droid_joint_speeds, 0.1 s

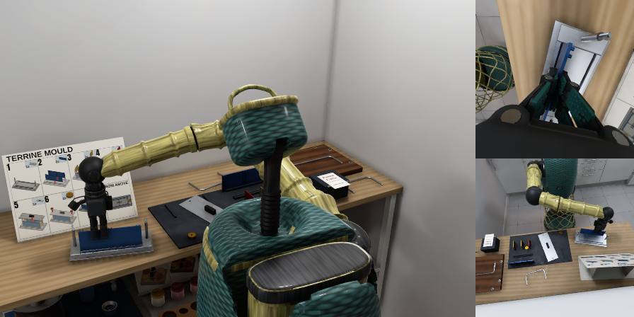R joints 108 -1 76 86 108 77 4, 666 290 82, 2 0 -100, 98 -20 1, 4. Torso joints 591. Base. Camera -885 509 1073, 82 -38 -43, -41 -91 1

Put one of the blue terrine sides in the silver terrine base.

[0.00, 0.00, 0.00, 0.02, 0.00, -0.01, 0.01, 1.00, 0.000, 0.000, 0.000, 0.00]
